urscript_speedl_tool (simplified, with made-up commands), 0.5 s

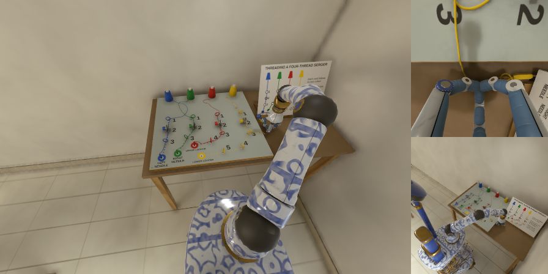R 370 657 584, 0 100 1, 38 -1 92, 0, tips 0 -5 134, 6 4 135, -7 4 133. Base. Head -6 51. Camera 1427, 0 78 62, 100 0 0

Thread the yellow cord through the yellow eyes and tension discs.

speedl(in_tool([-0.013, -0.003, -0.013, 0.02, -0.01, 0.00]), a=5)
rq_move(255)
set_thumb([0.000, 0.000, 0.000])
set_index([0.000, 0.000, 0.000])
set_middle([0.000, 0.000, 0.000])
set_base([0.000, 0.000, 0.000])
set_head([0.00, 0.00])
